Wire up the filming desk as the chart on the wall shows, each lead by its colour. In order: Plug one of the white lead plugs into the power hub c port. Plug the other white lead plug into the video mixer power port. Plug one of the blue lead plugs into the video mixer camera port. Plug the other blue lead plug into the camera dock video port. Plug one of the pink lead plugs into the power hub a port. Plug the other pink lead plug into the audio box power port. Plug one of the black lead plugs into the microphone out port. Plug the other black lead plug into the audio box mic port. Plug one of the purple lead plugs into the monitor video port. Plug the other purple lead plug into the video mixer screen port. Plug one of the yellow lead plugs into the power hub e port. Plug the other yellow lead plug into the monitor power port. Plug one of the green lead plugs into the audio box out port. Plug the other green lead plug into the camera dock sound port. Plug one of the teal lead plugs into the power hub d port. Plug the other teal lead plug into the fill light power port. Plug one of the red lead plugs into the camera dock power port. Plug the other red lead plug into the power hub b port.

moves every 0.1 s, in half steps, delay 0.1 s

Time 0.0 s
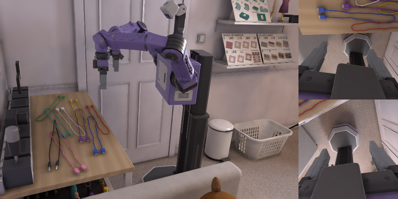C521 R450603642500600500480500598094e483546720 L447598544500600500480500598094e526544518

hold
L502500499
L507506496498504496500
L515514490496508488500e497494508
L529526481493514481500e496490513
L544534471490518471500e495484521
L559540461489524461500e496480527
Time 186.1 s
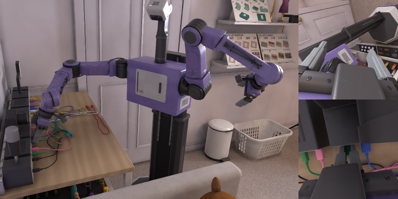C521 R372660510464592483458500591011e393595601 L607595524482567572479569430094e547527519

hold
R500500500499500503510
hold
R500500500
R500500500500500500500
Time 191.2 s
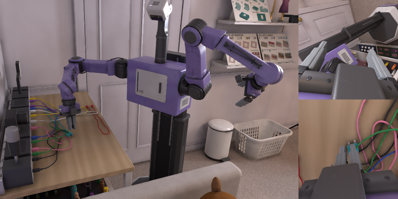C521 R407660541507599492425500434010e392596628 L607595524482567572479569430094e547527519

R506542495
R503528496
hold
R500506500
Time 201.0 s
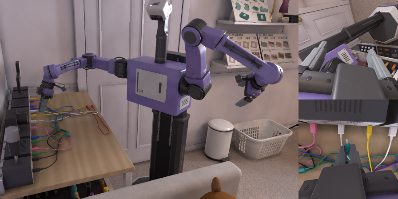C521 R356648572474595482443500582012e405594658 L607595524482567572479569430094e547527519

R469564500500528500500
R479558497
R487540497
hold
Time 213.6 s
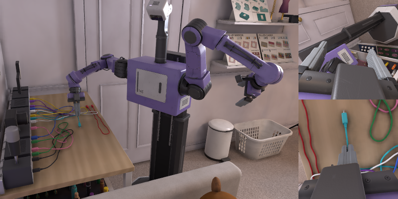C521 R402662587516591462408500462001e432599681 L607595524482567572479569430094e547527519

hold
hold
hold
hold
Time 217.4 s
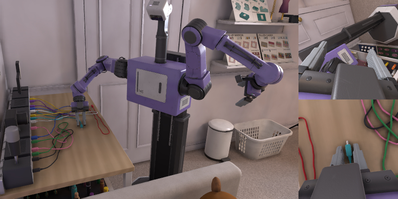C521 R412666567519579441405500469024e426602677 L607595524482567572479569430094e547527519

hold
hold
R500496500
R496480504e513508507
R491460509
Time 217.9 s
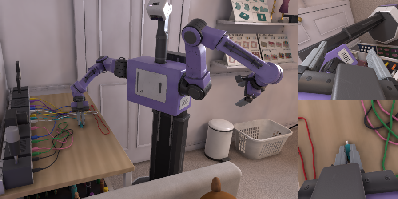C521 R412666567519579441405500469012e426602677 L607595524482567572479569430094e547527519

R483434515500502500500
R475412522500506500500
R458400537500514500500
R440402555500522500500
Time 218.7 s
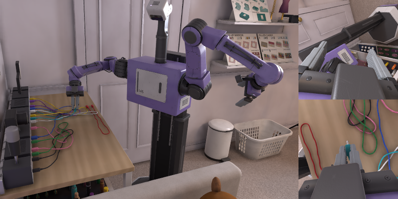C521 R400646578510579439401500483012e439603683 L607595524482567572479569430094e547527519

R385496610500548500500e549508513
R384498612500548500500e538510508
R384500612501550502500
R384500612501550502500
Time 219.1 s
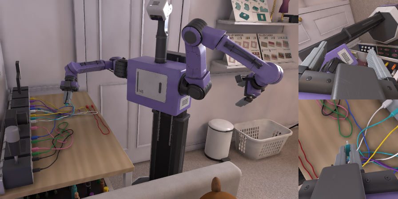C521 R383645594496578438400500508012e447604685 L607595524482567572479569430094e547527519

R384500612503550501500
R385500614502550499500
R385500614502548499500e490500498
R385500614500548500500
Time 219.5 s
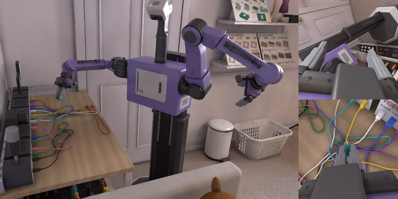C521 R365645611480579442405500532012e449604686 L607595524482567572479569430094e547527519

R383498615501548502500
R385498614501550502500
R386498616501550502500
R386500616501550502500e458496488
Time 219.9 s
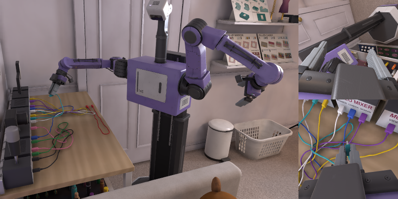C521 R348645628467579448416501554012e445603685 L607595524482567572479569430094e547527519

R386498616501550502500
R386500616503548501500
R386500616503550501500
R388502615503548501500
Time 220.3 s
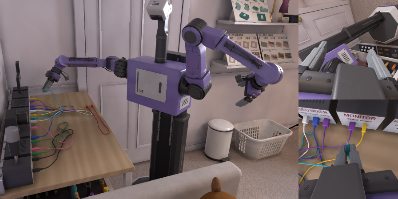C521 R331645645455579458432501574012e439602683 L607595524482567572479569430094e547527519

R390514607501544502500
R398530594501538502500
R417552567501528502500
R437566539503520501500
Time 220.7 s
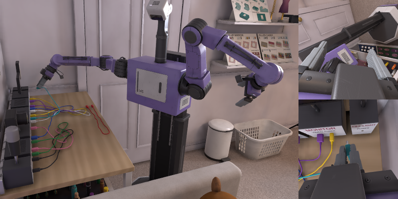C521 R315646662447579469451501587012e428601678 L607595524482567572479569430094e547527519

R458568514
R474558502e470516477
R486538498
hold
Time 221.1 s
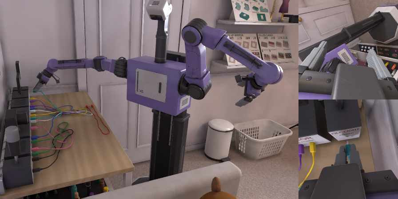C521 R307656667444579475459500591012e421602673 L607595524482567572479569430094e547527519

R496508497
hold
hold
hold
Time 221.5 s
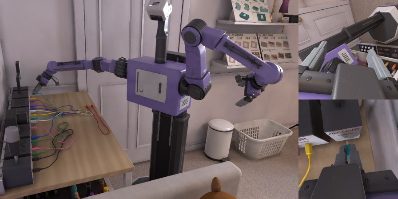C521 R306659666444579475459500591012e419603672 L607595524482567572479569430094e547527519

R496502497
R491502496
R486502494
R483502493
R482500491
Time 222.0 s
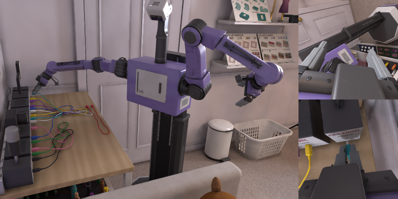C521 R305659666444579475459500591012e418603671 L607595524482567572479569430094e547527519

R482500491
R486500494
hold
hold
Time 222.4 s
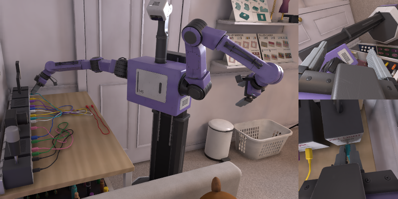C521 R303659665445579475459500591012e416602669 L607595524482567572479569430094e547527519

hold
hold
R486502494
R479504490
R473506487
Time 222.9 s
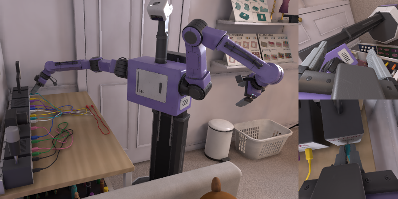C521 R303659665445580475458500591012e415602669 L607595524482567572479569430094e547527519

R468508485499502503500
hold
hold
R489504496
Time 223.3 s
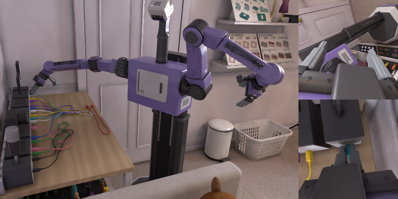C521 R301659664446580475459500591012e412602666 L608596524482567572479568430094e547527519

R500502500
R502500499
R503500501
hold
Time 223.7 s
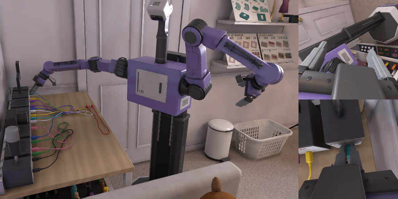C521 R301659664445580475459500591012e414602668 L607595524482567572479569430094e547527519

hold
hold
R502500499
R502500499500500500511
hold
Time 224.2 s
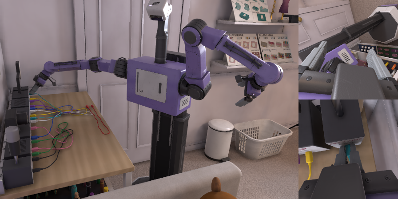C521 R301659664444579475459500591012e415602668 L607595524482567572479569430094e547527519

hold
hold
R500498500
R508486503
R520470508500498500500
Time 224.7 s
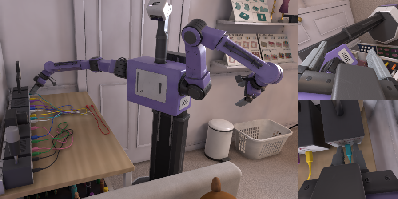C521 R302659664444579475459500591023e415602669 L607595524482567572479569430094e547527519

R539450514
R556434519498494501500
R574428514498484501500
R588432505498470501500
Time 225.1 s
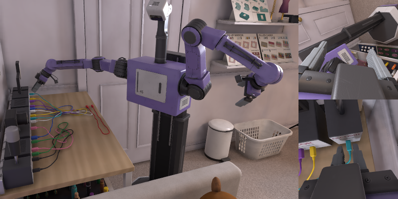C521 R306654666444579475459500591023e420602673 L607595524482567572479569430094e547527520

R590450492498458501500
R586468484498450501500
R580484477498446501500
R577494475498444501500e530526512
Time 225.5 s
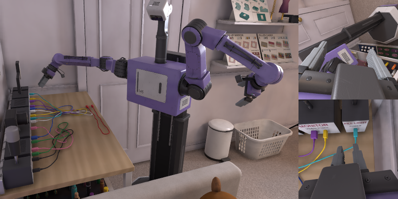C521 R319645666449579466444500583023e431602680 L607595524482567572479569430094e547527520

R575498471496444502500
R575500471496444502500
R575500471496444502500
R575500471496444502500
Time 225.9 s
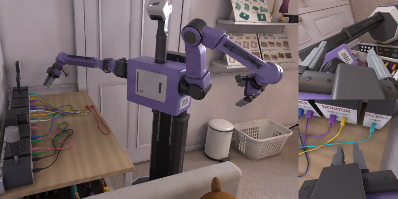C521 R330644662459578452424500564023e436606681 L607595524482568572479569430094e547527519

R576500473496444502500
R578502472497444499500
R579502474497442499500
R579502474497442499500
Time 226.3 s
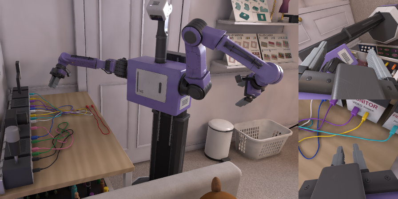C521 R341644658473577442409499541023e439607682 L607595524482567572479569430094e547527519

R577500475496444500500e508504503
R577500475496444500500e510506502
R578500476496444500500
R578502476497444499500
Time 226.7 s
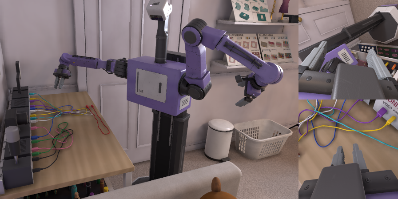C521 R352644655491576436401500514023e441608683 L607595524482567572479569430094e547527519

R578502476497444499500
R578502476496444497500
R579500478496444497500
R580500480496444497500
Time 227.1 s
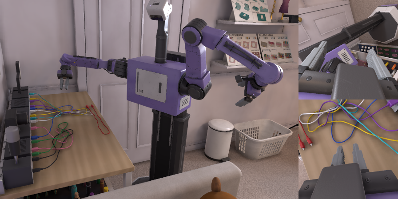C521 R364644651509576435401500486023e443607684 L607595524482567572479569430094e547527519

R578500481496444497500
R578502481496444497500
R578502481496444497500
R577506484497444499500
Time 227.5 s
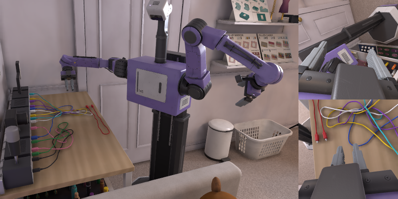C521 R375644649528574439409500458023e444604685 L607595524482567572479569430094e547527519

R575508484497444499500
R573514485496446497500
R573518485498446496500
R571524486498446496500e504482503
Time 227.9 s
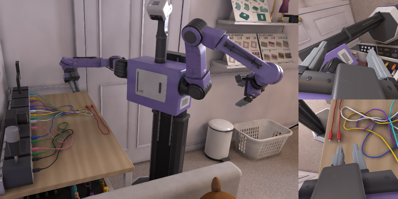C521 R387645646544574449425500434023e446602685 L607595524482567572479569430094e547527519

R572530488498448496500e506480504
R574538487499450498500e506476504
R570540487499460498500
R560538485499472498500
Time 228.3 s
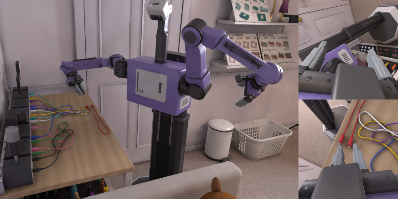C521 R398650644558573462445500416023e447599686 L607595524482567572479569430094e547527519

R542528490499484498500
hold
hold
hold
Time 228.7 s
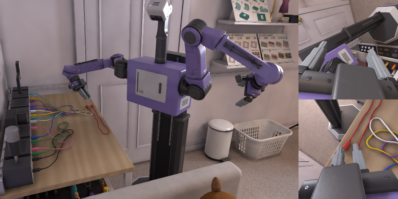C521 R405654642562572469456500410023e449599686 L607595524482567572479569430094e547527520

hold
R493490504
R484480508
R470464515
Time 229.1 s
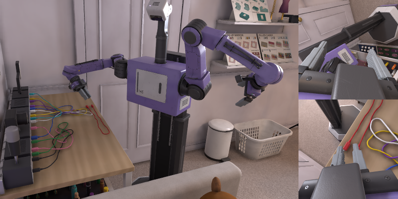C521 R405654642563572470456500410023e449599686 L607595524482567572479569430094e547527520

R458454519
R453448522
R454448521
R467460514
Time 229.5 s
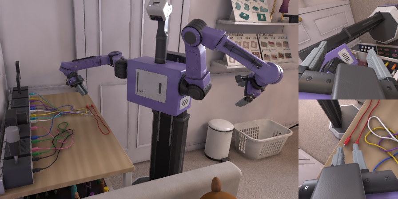C521 R399648645563572470456500410023e445594686 L607595524482567572479569430094e547527520

hold
hold
hold
hold
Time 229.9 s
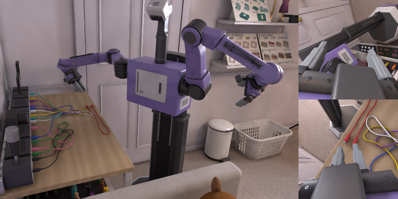C521 R396644647563572470456500410023e442590685 L607595524482567572479569430094e547527520

hold
R500498500e501502502 L500496500e502494499
R500488500e501492502 L500488500e502484499
R500474500e501478502 L500474500e502470499
R500456500e500458500 L500458500e500456500
R500440500e500442500 L500440500e498446501
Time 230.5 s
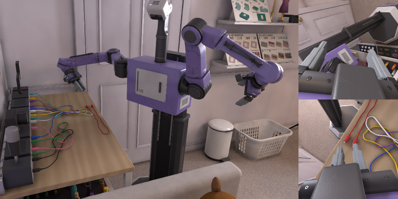C521 R396642647563572470456500410023e442590685 L607594524482567572479569430094e547526519

R500430500e502432499 L500430500e496440502
R500428500e502430499 L502426499e496438502
R500432500e502432499 L500432500e498438501
R500436500e500436500 L500436500e500438500
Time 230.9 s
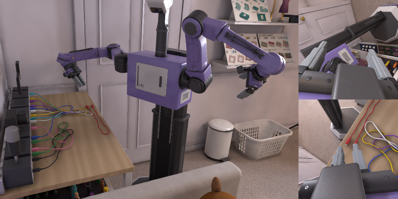C521 R396633647562572470456500410023e442580685 L607584524482568572479569430094e546518520

R500438500e500438500 L500438500e500438500
R500438500e500440500 L500440500e500438500
R500440500e500440500 L500440500e502440499
R500440500e500440500 L500440500e500440500
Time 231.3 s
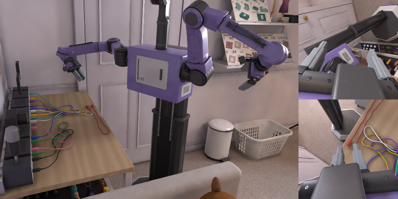C521 R396623647563572470456500410023e442571685 L607575524482567572479569430094e546508520

R500440500e500440500 L500440500e500440500
R500442500e500440500 L500440500e500440500
R500440500e500440500 L500440500e500440500
R500444500e500442500 L500444500e502440499
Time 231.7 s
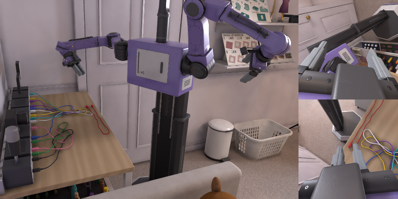C521 R396614647563572470456500410023e442562685 L607566524482567572479569430094e546499520

R500452500e500450500 L500454500e505440497
R500468500e500464500 L502468499e505454497
hold
hold
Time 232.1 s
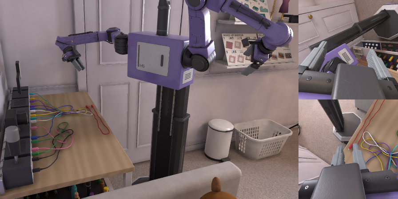C521 R396607647563572470456500410023e442554685 L607558524482567572479569430094e547491520

hold
hold
hold
R503504496500496500500
R505518488502490499500
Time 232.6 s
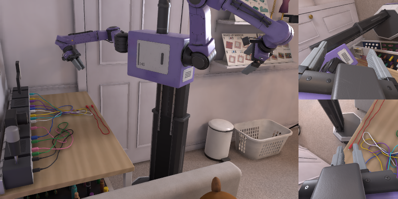C521 R396606647563572470456500410023e442553685 L607557524482567572479569430094e547489519

R512540474503480496500 L500500500
R520564459504468496500e462520488
R528586445504456494500
R538604434506442495500
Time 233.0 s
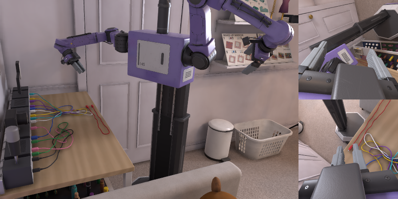C521 R398612643567571477466502406023e439555684 L607557524482567572479569430094e547489519

R548614426504428496500e425542462
R558620424506414499500e415540451
R563622426504402503500e407532440
R565618434503390505500e404528430
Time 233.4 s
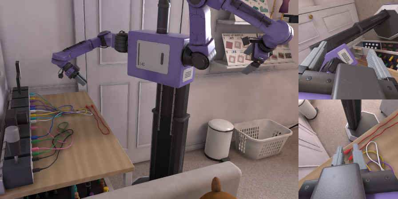C521 R405629632572569505502505400023e429561679 L607557524482568572479569430094e547489519

R560610445499380507500e404522421
R551598459496372509500e407512413
R538586474494368510500e411494408
R525570487491366509500e419482406
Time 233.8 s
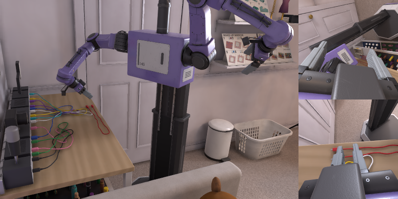C521 R414646624554571545559506420023e414564668 L607557524482567572479569430094e547489519

R511556499490366507500e429474408
R497542508490370503500e440464412 Le500500500
R487528513493376499500e449458416
R478514518496386496500e458448421 Le500500500
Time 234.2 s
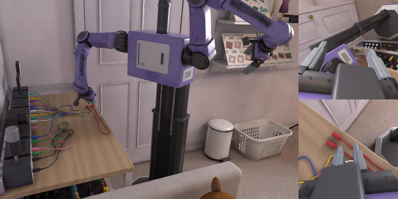C521 R416655624512574566597506475023e402561653 L607557524482567572479569430094e547489520

R472504521500398496500e468446429
R471496523504410494500e476448436
R474492520504424494500e484452446
R478488518505440493500e489456456
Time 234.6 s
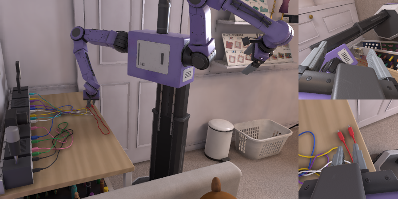C521 R412656626478575563596504528023e396553642 L607557524482567572479569430094e547489519

R483488515504454494500e494462467
R488490511503470496500
hold
hold
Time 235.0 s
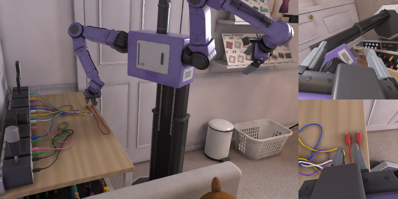C521 R410654629466574557586501551023e395547636 L607557524482567572479569430094e547489520

hold
hold
R492518515502498499500
R484536530
R477554543e504534525
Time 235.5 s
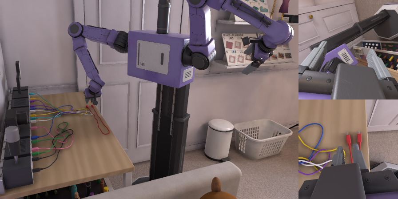C521 R409654629465574557585500552023e395546635 L607557524482567572479569430094e547489520

R473560549502498499500e508542534
R475554544500498500500
R480544535
R487528522
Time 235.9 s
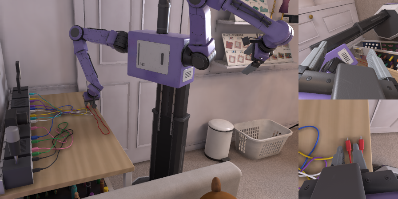C521 R406663635465574557585499553023e395552639 L607557524482567572479569430094e547489520

hold
hold
hold
hold
